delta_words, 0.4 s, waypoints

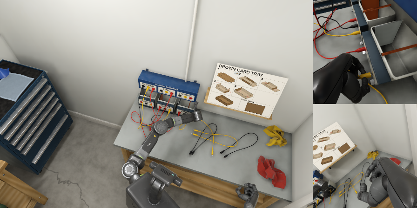R 436 1232 371, -33 42 85, 93 1 36, 9, tips 17 29 106, 18 64 108, 6 43 74, -10 40 66, -22 39 59. L 247 1563 1001, 34 87 35, 93 -27 -23, 0, tips 16 -36 105, 19 -56 108, 7 -45 63, -10 -43 56, -22 -42 51. Base. Camera 1602, -1 81 59, 100 1 0

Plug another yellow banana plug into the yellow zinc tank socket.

R tipright 1t500500500i500500500m500500500r500500500l500500500 L right 4 up 2 away 14 cw 1t505478485i505522484m500500500r500500500l501501501 B500500500
